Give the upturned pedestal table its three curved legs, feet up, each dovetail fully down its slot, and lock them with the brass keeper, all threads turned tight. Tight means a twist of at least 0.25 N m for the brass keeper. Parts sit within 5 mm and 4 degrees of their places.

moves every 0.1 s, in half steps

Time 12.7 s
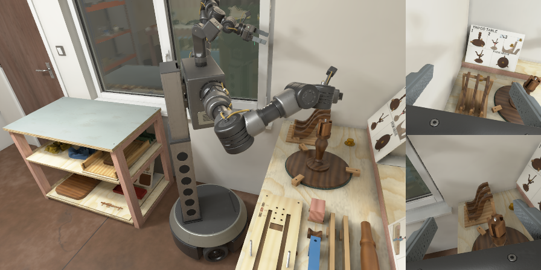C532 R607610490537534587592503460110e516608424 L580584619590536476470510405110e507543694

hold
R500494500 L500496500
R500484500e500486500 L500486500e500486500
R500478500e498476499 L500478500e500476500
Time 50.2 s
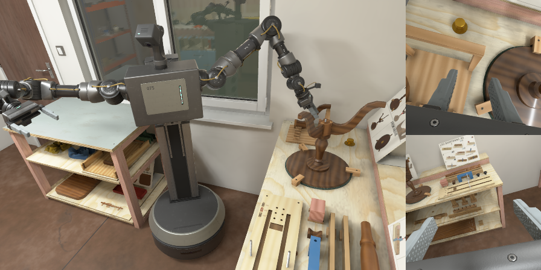C532 R346606457585534460457503410110e283604551 L640679569555581479464500407046e579568609

L470522606
L473520606501502498500
L473522606
L472526603498504499500
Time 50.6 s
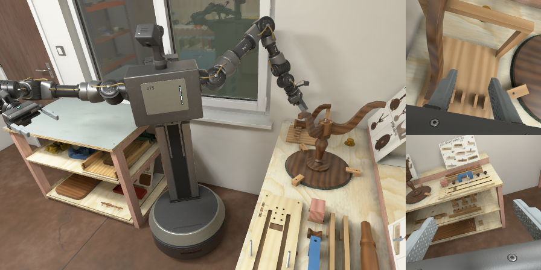C532 R346606458585534460457503410110e283604551 L633684592555581479463500407046e573570622

L474528599
L478534588500502500500
L482536567501502498500
L490536540
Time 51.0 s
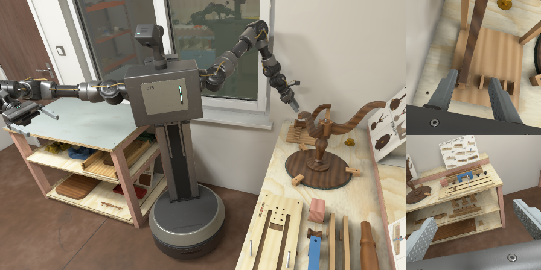C532 R346606458585534460457503410110e283604551 L628690610555580477461500408046e568576633

L494532520
L499518506
hold
hold
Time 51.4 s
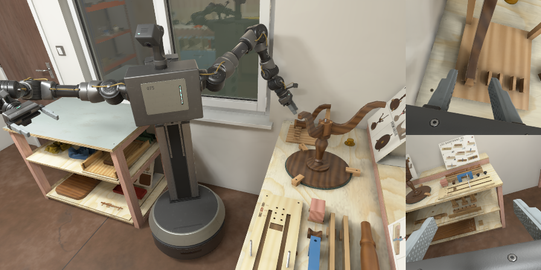C532 R346606458585534460456503410110e283604551 L628695613555580477461500408046e568580635

L512512495502500505500
L525528488502500508500
L538544484504500509500
L543554483505500512500
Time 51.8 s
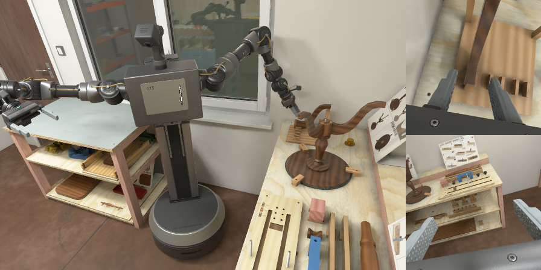C532 R346606458585534460456503410110e283604551 L632700611552583478461500408046e574584631

L543558483505500512500
L539558482504500509500
L533550486
L524540490502500501500
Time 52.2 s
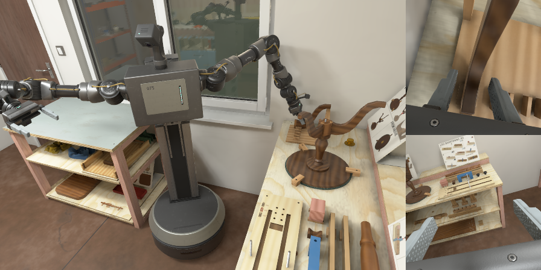C532 R346606457585534460456503410110e283604551 L641712607546587480461499408046e583594624

L517528493502500501500
L511518497
L504510497
hold
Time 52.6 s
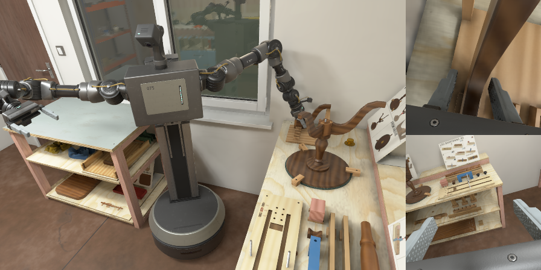C532 R346606457585534460456503410110e283604551 L643717606545587481461500408046e586599622

L500500500
L500498500500500500460
L500500500500500500460
L500500500500500500460
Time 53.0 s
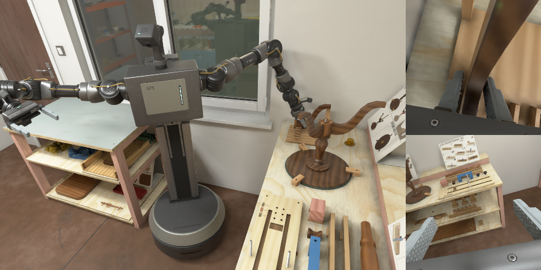C532 R346606457585534460456503410110e283604551 L643717606545587481461500408023e586599622

L500500500500500500470
hold
hold
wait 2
L500474500
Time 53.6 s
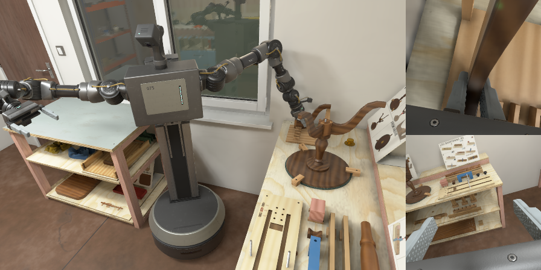C532 R346606458585534460456503410110e283604551 L643716606545587481461500408018e586599622

L500446500500498500500
L498418499500494500500
L498400495500488500500e468422505
L498394487500478500500e464416499
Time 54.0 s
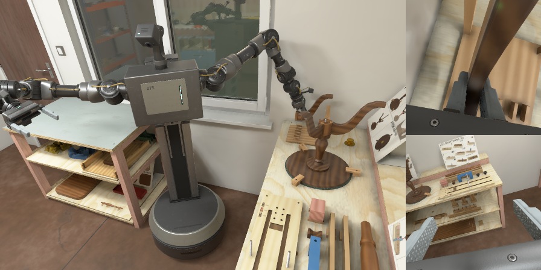C532 R347606458585534460456503410110e283604551 L643701606546587483465500406018e581585623

L498402483500470500500
L499418481500466500500
L499430481500464500500
L497442480500462500500
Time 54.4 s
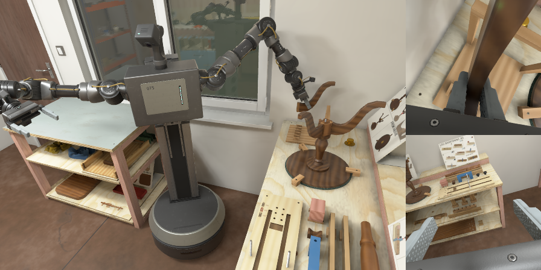C532 R346606457585534460456503410110e283604551 L643681602549587496493500400018e575570619

L499444481500462500500
L499450481499464502500
L500452479499464502500
L501456478502462501500
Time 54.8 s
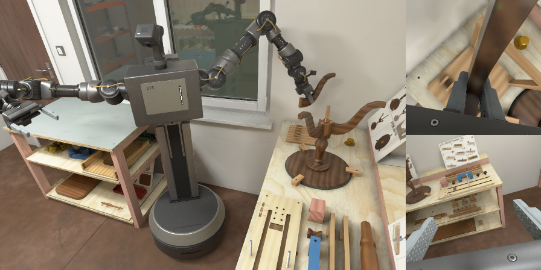C532 R346606458585534460456503410110e283604551 L642671597548587509520500402018e574562611

L502458476502462501500
L504458468499464502500
L506458460499464502500
L502462449499464502500
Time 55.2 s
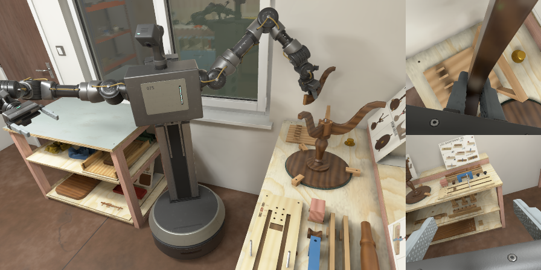C532 R346606458585534460456503410110e283604551 L643662590542588522546500411018e575557600

L496468441500462500500
L488472437500462500500
L485474440500464500500
L484474441500464500500
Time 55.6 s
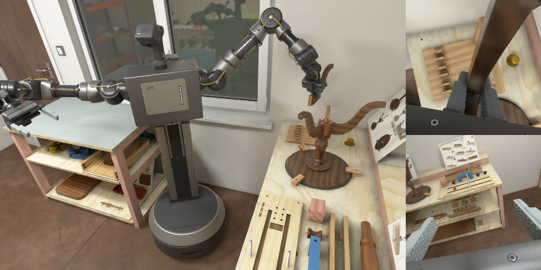C532 R346606457585534460456503410110e283604551 L641656577535588532568500427018e577556586

L482474445502464501500
L480474444502462501500
L480474444500462500500
L479476446500464500500
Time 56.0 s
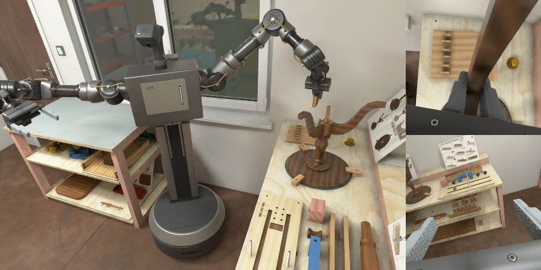C532 R346606457585534460456503410110e283604551 L637650565525588541586500449018e579556572

L479478446500464500500
L477478445503464499500
L477480445503464499500
L479484446500464500500
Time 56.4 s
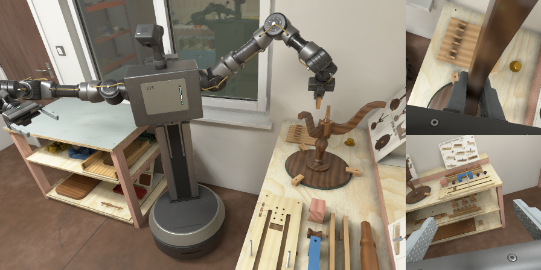C532 R346606457585534460456503410110e283604551 L632646553513587547596500474018e578558558

L479486446500462500500
L477490447502462501500e487520423
L478494447502464501500e482520420
L481502451500468500500e487522432
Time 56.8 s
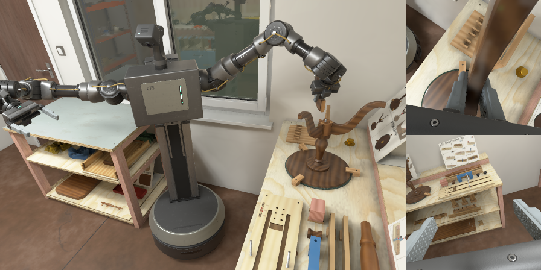C532 R346606457585534460456503410110e283604551 L627644542500587549600500501018e576562542

L483512459500474500500
L488522475499482502500
L494526486499490502500
L498518495500496500500
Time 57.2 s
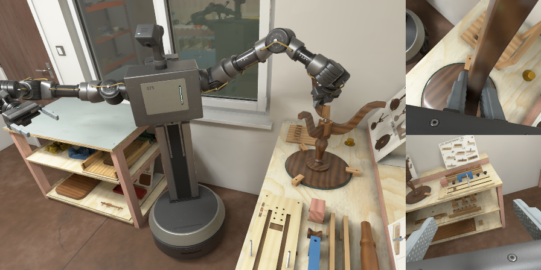C532 R347606458585534460456503410110e283604551 L625649536493587549599500513018e576567534

hold
hold
L497498501
hold
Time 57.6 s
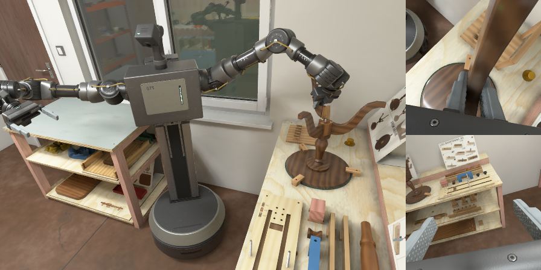C532 R346606457585534460456503410110e283604551 L625649536494587549599500513018e577568534

L500500500
L500504500
L498506499
L498508499
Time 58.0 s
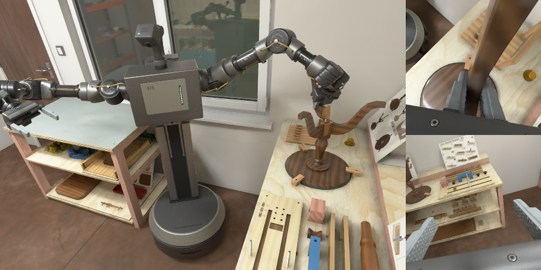C532 R346606457585534460456503410110e283604551 L625650536494587549599500513018e577568535

L500508500
L500508500
L501506498
L500508500
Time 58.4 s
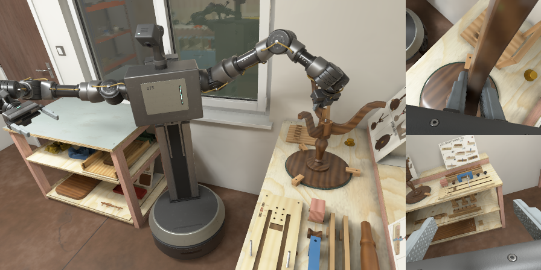C532 R347606458585534460456503410110e283604551 L625652536494587549599500513018e578569535

L500508500
L498510499
L500510500
L500510500
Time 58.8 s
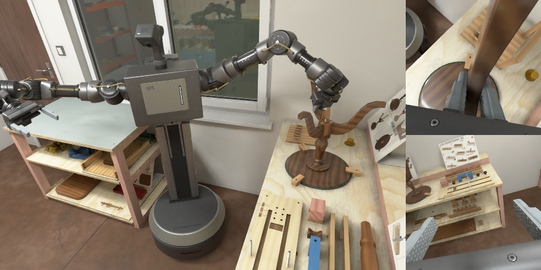C532 R346606458585534460456503410110e283604551 L625654536494587549599500513018e578570535

L500510500
L500512500
L500512500
L500510500
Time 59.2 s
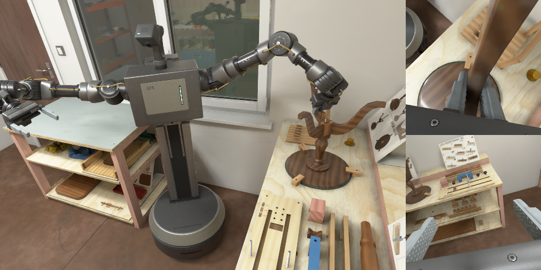C532 R346606457585534460456503410110e283604551 L625657536494587549599500513018e579571535

L500510500
L498510499
L498510499
L500510500
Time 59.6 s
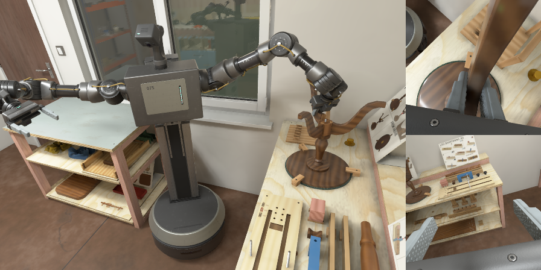C532 R346606458585534460456503410110e283604551 L625659536494587549599500513018e580572536

L500512500
L500512500
L498510499
L498510499
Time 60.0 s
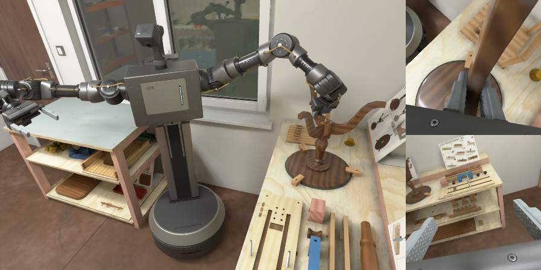C532 R346606458585534460456503410110e283604551 L625662536494587549599500513018e581574536

L501510498
L501512498
L498512499
L498510499
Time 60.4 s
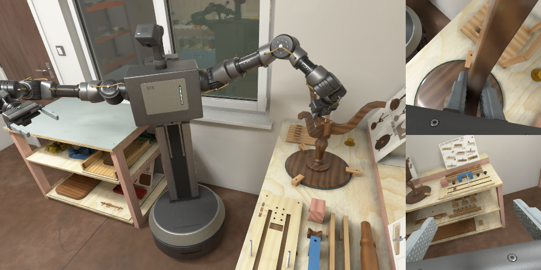C532 R346606458585534460456503410110e283604551 L625664536494587549599500513018e582575536

L500510500
L501512498
L499510497
L500500500
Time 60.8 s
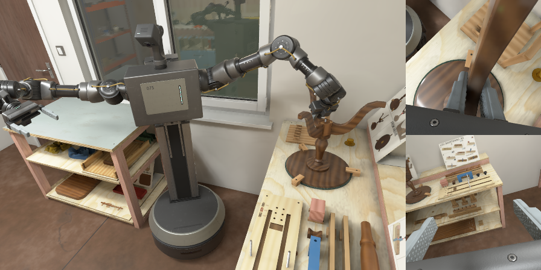C532 R346606458585534460457503410110e283604551 L625665536494587549599500513018e583576536

hold
hold
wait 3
L499500497500500500528
hold
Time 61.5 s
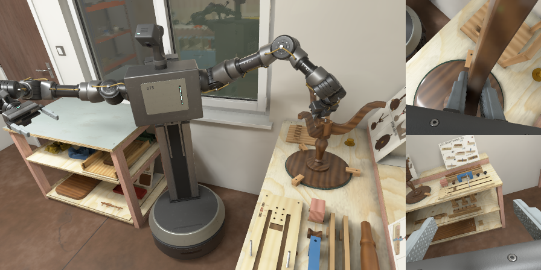C532 R346606458585534460456503410110e283604551 L625665536494587549599500513018e583576536

hold
hold
hold
hold
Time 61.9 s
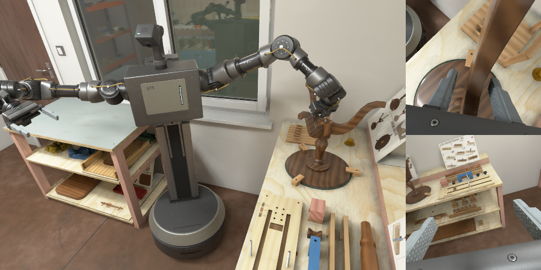C532 R346606457585534460456503410110e283604551 L625665536494587549599500513046e583576536

L500496500
L499480493
L494460486497504501500
L481438485494512499500
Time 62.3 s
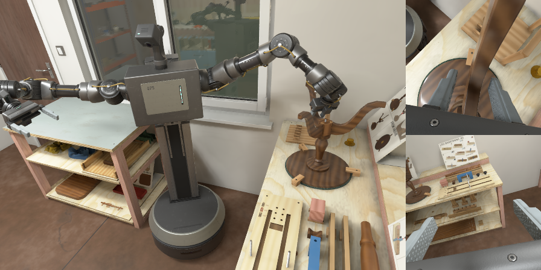C532 R347606457585534460456503410110e283604551 L624660533495588548599500510046e581573535

L464426492489520499500
L453430502487526500500
L446442512486530501500
L445456518485530503500
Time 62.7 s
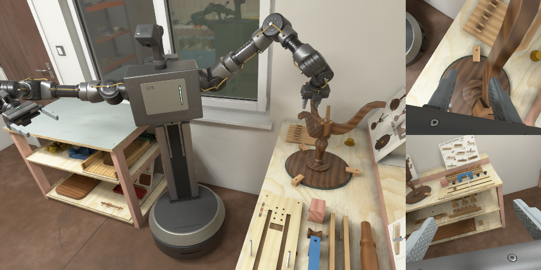C532 R346606458585534460457503410110e283604551 L614646534504592539600500490046e576558550

L445468518485530503500
L444478520485530503500
L443484522486528504500
L448490520488526505500
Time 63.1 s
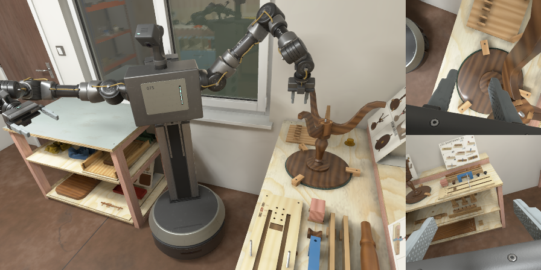C532 R346606458585534460457503410110e283604551 L602642539509596527595499469046e573550571

L455494517488522505500
L466498513491516504500
L476502510495512504500
L486502504498508504500
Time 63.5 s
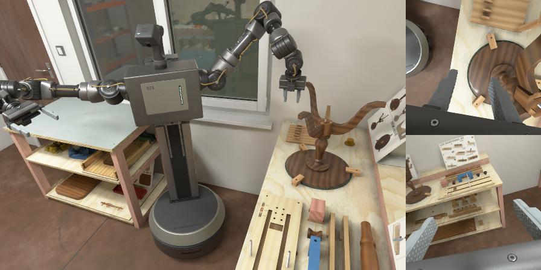C532 R346606458585534460457503410110e283604551 L595641541510597520591500458046e572549582

hold
hold
hold
hold
R500490500e500492500 L500492500e496486498
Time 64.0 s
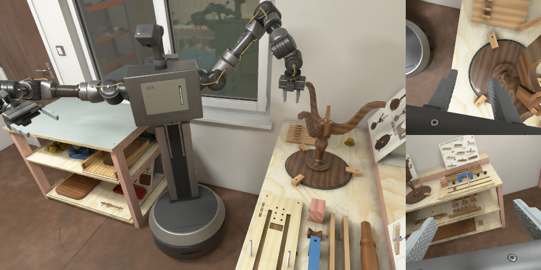C532 R346606457585534460456503410110e283604551 L595641541509598520591500457046e572549583

R500476500e500476500 L500476500e496472498
R500460500e500462500 L500460500e496458500
R500450500e500458496 L502450501e495454502
R500446500e500458496 L501448503e495452502
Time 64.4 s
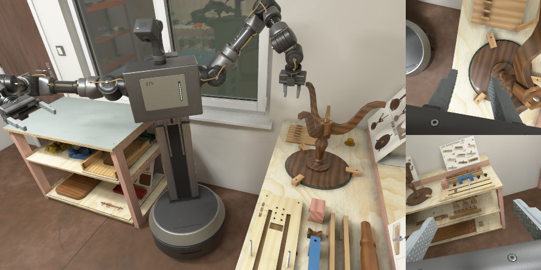C532 R346598457585534460456503410110e283597550 L595633541509598520590500457046e570541582

R500454500e499458497 L500454500e499456502
R500462500e499458502 L500462500e502460501
R500472500e499458506 L500472500e507466499
hold
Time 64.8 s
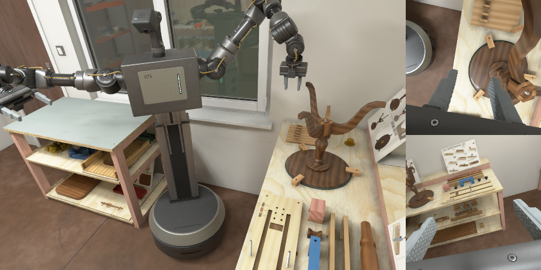C532 R346590457585534460456503410110e283588551 L595625541509598520591500458046e571533582

hold
hold
hold
R500500500
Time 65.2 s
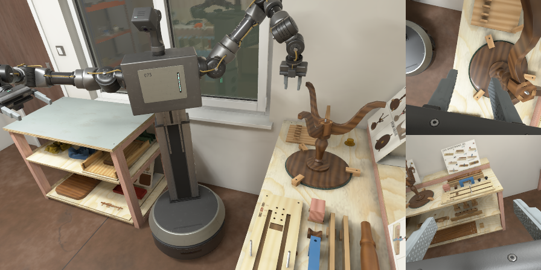C532 R346589457585534460456503410110e283587551 L595625541509598520591500458046e571532582

B500500502
B500500509
B500500523
R503500499 L502500501 B500500538
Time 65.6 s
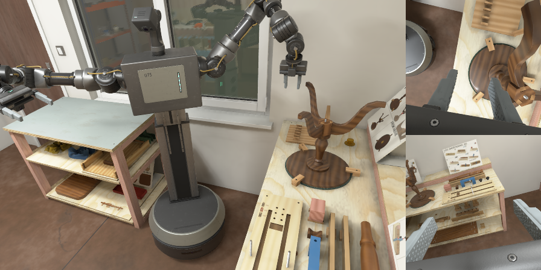C532 R350589455586534462459503409110e284587546 L596625546509598520592500460046e571532586

B500500550
R504498500 L503500504 B499500560
R504498500 B499500567
L500500504500498500500 B500500573
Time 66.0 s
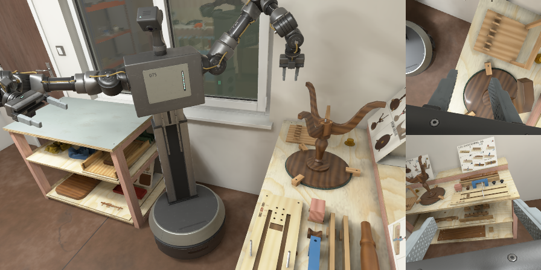C532 R374589441592534478475503403110e293588520 L600625574505598522597500477046e568532609

B500500574
R501500498 B499500573
B499500570
B500500564
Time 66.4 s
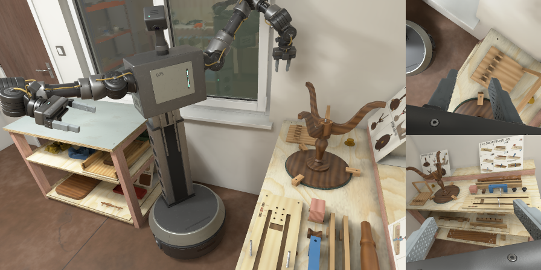C532 R406589431594534498497503400110e310588490 L598625609500598522600500499046e559532637

B500500555
R498500499 L501500498 B500500542
B500500530
R496500498 L499498497 B500500515
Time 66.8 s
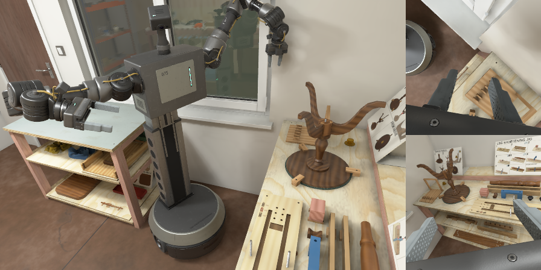C532 R427589428593534511511503401110e324588473 L594625631497598522599500513046e551532653

R494500499 L500498496500502500500 B503500504
B512500501
B524500504
B535500507
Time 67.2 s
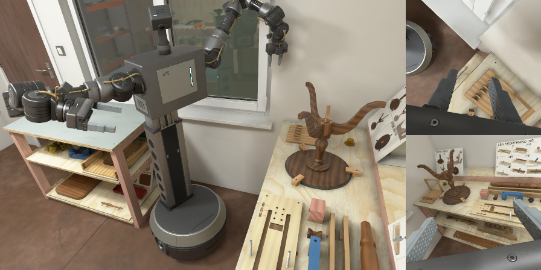C532 R430589425594533512512503401110e328587468 L595624629497598521599500513046e554532650

L509504491 B545500509
B553500511
B559501512
B564501513
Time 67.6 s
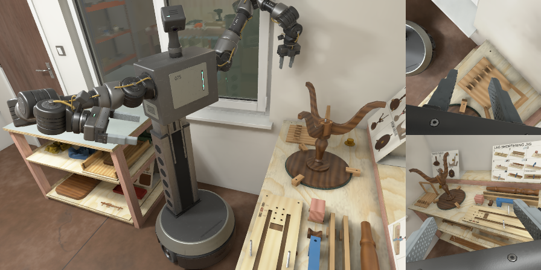C532 R451589407593534515515503401110e346587448 L609625616496598522599500516046e566532637

B566501512
B565501511
B562501512
R498498504 B558501510
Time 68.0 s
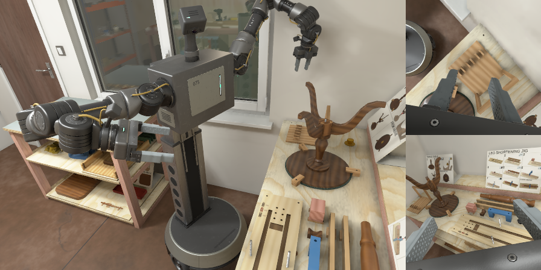C532 R476590385592534519519503402110e370587423 L626625601495598522598500520046e582532620

B550500509
B541500507
B532500506
B520500505
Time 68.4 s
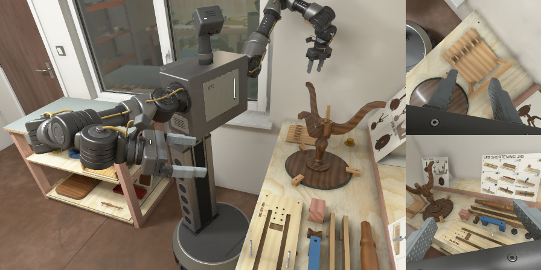C532 R493590372592534521521504402110e385587408 L638625591495597522598500522046e593532609

B508500501
B501500492
B498500478
R495498502 L496498500 B497500463
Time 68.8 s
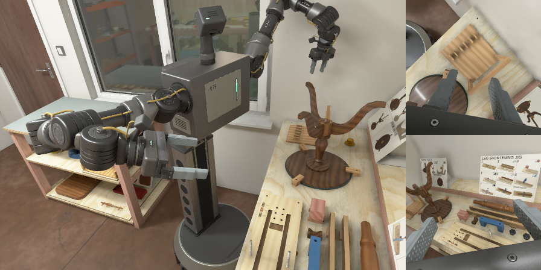C532 R490589372592534519519503402110e384587409 L640625587495598521598500520046e596532605

R497502496 B496500450
L501500494 B495500439
L502500496 B494500431
R495498504 B494500428
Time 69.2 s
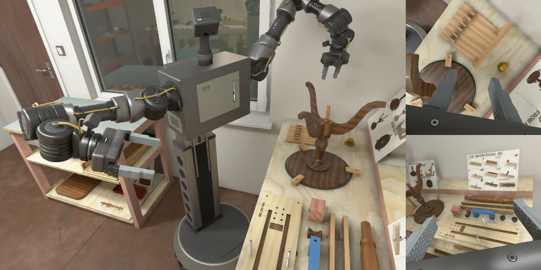C532 R462590375594534502501503400110e363587431 L647625560499598522600500503046e607532587

R495498504 B495500427
B495500429
B495500436
B495500445
